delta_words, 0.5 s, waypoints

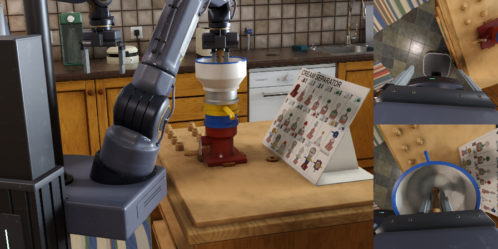R 98 242 1546, 0 100 0, 100 0 -4, 22. L -263 221 1523, 0 100 0, 95 0 -30, 110. Base. Camera 1328, -1 26 97, 100 4 0

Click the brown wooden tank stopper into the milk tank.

R down 14 close 22 L right 0 tipaway 0 B500500500
